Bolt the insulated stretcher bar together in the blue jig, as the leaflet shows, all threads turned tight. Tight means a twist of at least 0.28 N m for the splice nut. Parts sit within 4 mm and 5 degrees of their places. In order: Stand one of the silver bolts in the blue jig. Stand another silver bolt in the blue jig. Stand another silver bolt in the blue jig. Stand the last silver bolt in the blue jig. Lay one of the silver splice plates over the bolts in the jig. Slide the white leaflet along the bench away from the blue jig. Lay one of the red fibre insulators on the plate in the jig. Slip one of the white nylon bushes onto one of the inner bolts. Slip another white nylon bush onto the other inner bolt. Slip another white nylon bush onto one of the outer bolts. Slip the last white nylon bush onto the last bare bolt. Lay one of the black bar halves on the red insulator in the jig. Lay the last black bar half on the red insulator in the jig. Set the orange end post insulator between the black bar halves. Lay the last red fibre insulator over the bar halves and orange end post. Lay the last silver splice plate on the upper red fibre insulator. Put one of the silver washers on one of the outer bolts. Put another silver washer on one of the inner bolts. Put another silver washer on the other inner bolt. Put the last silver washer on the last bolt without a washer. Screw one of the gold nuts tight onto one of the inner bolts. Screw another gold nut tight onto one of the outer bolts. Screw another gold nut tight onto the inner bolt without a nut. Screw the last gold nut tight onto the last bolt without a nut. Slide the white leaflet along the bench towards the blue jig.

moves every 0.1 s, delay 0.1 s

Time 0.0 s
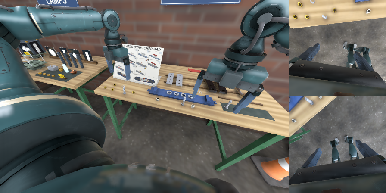C541 R556556308499600501581501441110e603520252 L469559361500600501581500441110e408507316 E537541

hold
E490501
E465505
E432510
E404514
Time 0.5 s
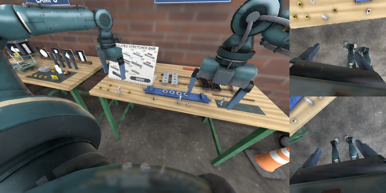C542 R546556314499600501587501451110e600520264 L453559356500600501588500452110e398507304 E530542

E390516
E396515
E420512
hold
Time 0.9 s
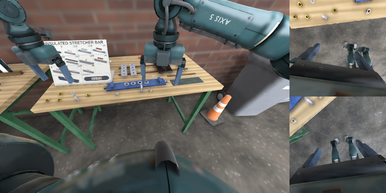C546 R502554326499600500600501496110e573518306 L400557321500600501600500497110e375505250 E503545

hold
hold
hold
hold
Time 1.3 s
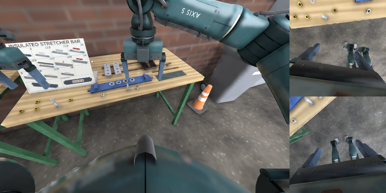C546 R498554326499600500600501500110e570518309 L396557317500600501600500501110e374505245 E500546

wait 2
L494505488
L488510477
L488510476e484540481
L490508481e487542488
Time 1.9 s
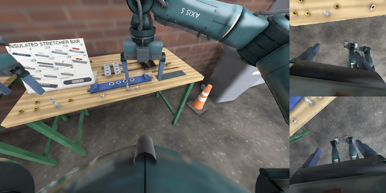C546 R498554326499600500600501500110e570518309 L393560310500600501600500501110e370516239 E500546

L493507485e491536492
L494507486e497513487
L493507485e501494480
L491507481500500501500e504485473
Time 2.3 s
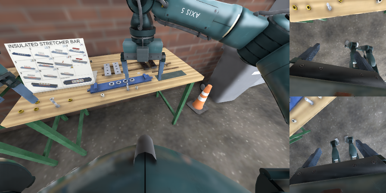C546 R498554326499600500600501500110e570518309 L389564302500600501600500501110e367524233 E500546

L487512472
L482516464499501500500
L478518457
L477520455
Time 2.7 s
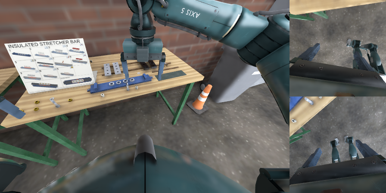C546 R498554326499600500600501500110e570518309 L381571286499600501600501501110e374512214 E500546

L476521453
L476521453
L477520454
L478520455
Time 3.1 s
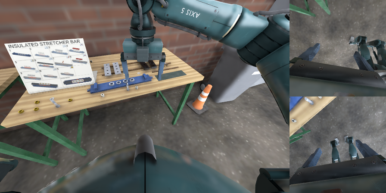C546 R498554326499600500600501500110e570518309 L372579268500600501600500501110e384508196 E500546

L481516462
L486512472
L492507484499500500500
hold
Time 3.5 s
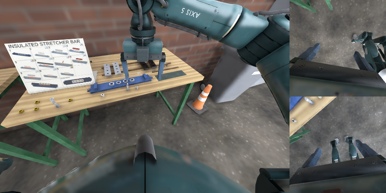C546 R498554326499600500600501500110e570518309 L366584255500600501600500501110e390508188 E500546

L499500499
hold
hold
B504501500
B512503501
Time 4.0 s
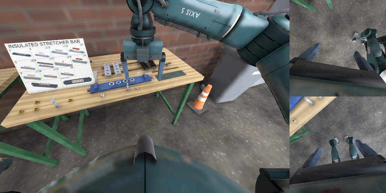C546 R498554326499600500600501500110e570518310 L365584255499600500600501501110e390507188 E500546

B522506503
B532509505
B541511505
B549513506
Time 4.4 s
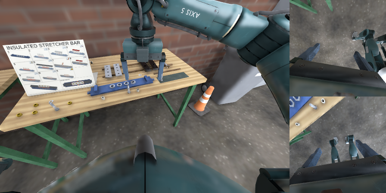C546 R498554326499600500600501500110e569518312 L365584255499600500600501501110e390507190 E500546

B556515507
B560516508
B563517508
B565518508
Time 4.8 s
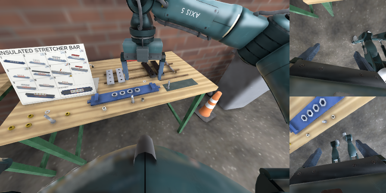C546 R498554326499600500600501500110e569518313 L366584255499600500600501501110e390507191 E500546

B565518508
B562517507
B559516507
B555515507
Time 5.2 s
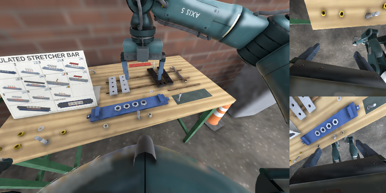C546 R498554326499600500600501500110e570518309 L365584255499600500600501501110e390507188 E500546

B548513506
B541511505
B532509504
B523506503
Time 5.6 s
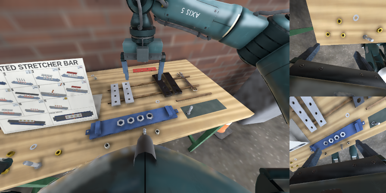C546 R498554326499600500600501500110e570518309 L366584255500600500600500501110e390507188 E500546

B513503502
hold
hold
hold
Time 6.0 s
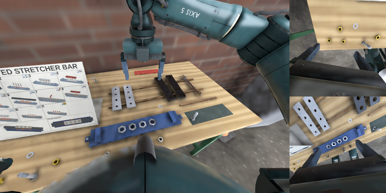C546 R498554326499600500600501500110e570518309 L365584255500600500600500501110e390507188 E500546

hold
hold
R510506499500499500460e512498497 L510501510500502500460
R522512497500497500460e524497494 L521501520500505500460
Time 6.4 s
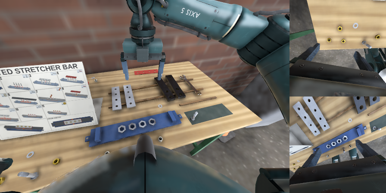C546 R499555326499600500600501501110e572518309 L366584255499600500600501501110e390507189 E500546

R533518496500496500460e534504493 L531501529500508500460
R539522495500496500460e540511491 L536502535500509500460
R542524494500495500460 L539503538500510500460
R542524494499495500460 L539502537500510500460
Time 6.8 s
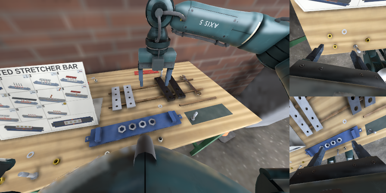C546 R514563324499600501600501506078e588522305 L380585269499600500599501488078e381509200 E500546

R543524494499495500463 L540502537501510499463
R544524494500495499500 L541503537501510499500
R543524494500495499500 L542502534500510500500
R542524495500495500500 L543502531500511500500
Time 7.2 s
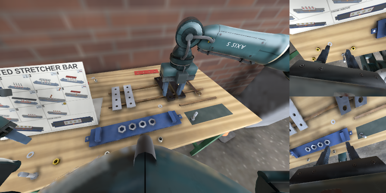C546 R534575322499600501599501515037e605529296 L399586287500600500596500472037e370520220 E500546

R543524494500495500500 L546502529501511500500
R542524494499495500500 L549503525501511500500
R541523494499496499500 L550503521501511499500
R540522495500496499500e525507468 L552503518500512499500e517558568
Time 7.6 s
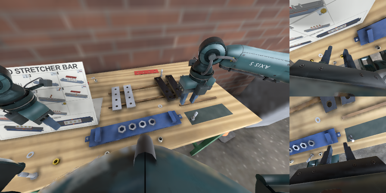C546 R551584320499600500598501521036e619536283 L417587297500600500591500458036e367545247 E500546

R532518496500496500500 L554502513500512500500e525542566
R522512497500497500500 L555502509501512500500e530525561
R512506498 L556502504501512500500e530508556
R503502499 L554502499500511499500e530495550
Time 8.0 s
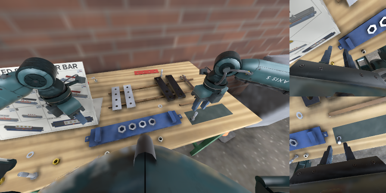C546 R563591318499600500597501526036e625537274 L441589302500600500582501442036e379557274 E500546

L554502495500511499500e532489547
L554503492500511499500e537484545
L554503488500511500500e541479544
L552502486499510500500e544482539
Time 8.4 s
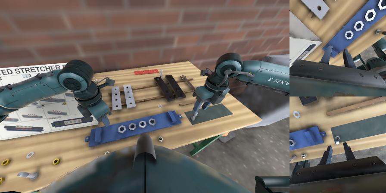C546 R563591318500600500597500526036e625537275 L465590300499600501571501430036e395551294 E500546

L552502484499510499500e549491534
L552502483500510499500e551489530
L551502483500510499500e553488525
L550501484500510499500
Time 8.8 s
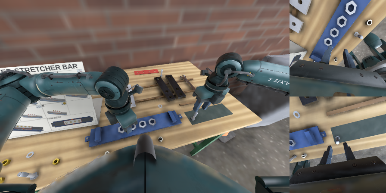C546 R563591318500600500597500526036e625537275 L487590294499600501560501420036e418545308 E500546

L541501487500508499500
L528501490499505499500
L514501495499503499500
hold
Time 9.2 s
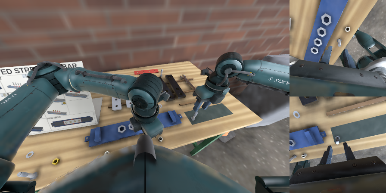C546 R563590318500600500597500526036e625537275 L503591289500600500551500414036e433545312 E500546

L500500500
hold
hold
L499510500
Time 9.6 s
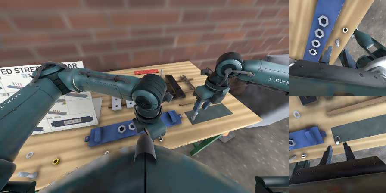C546 R563590318500600500597500526036e625537275 L503591289501600500551500414036e433545312 E500546

L499521500
L499526500
L499525500
L500524500501500500500
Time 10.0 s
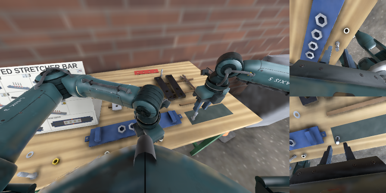C546 R563590318500600500597500526036e625537275 L503602289500600500551500414036e432551311 E500546

L500520500
L501512500
hold
L500500500
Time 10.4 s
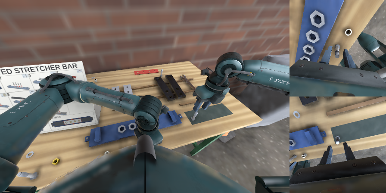C546 R563590318500600500597500526036e625537275 L503607289500600501551500414036e432554310 E500546

L500499500500500500464
hold
hold
hold
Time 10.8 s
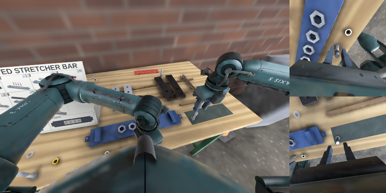C546 R563590318500600500597500526036e625537275 L503606289500600501551500414016e432554310 E500546

hold
hold
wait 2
L499490501
L498480502500499500500
